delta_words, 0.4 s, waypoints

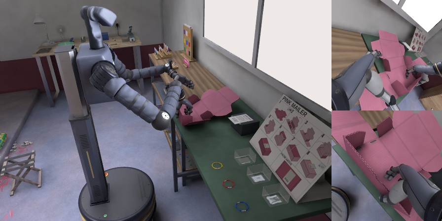R 57 796 1395, -24 96 -14, 82 28 49, 50, tips 15 14 125, 24 79 125, 6 79 125, -10 41 64, -22 40 59. L 66 707 1648, -9 41 -91, -99 -9 6, 96, tips 15 37 106, 21 -130 107, 4 -131 108, -12 -131 105, -31 -125 83. Base. Camera 1601, -3 47 88, 100 6 0

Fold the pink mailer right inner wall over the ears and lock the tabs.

R left 1 down 9 near 3 tipnear 1 tipleft 1 close 2t500503500i500503501m500501501r500500499l500500500 L right 12 down 7 away 12 tipnear 7 ccw 10 tipleft 13t500500500i500500500m500500500r500500500l500500500 B500500500
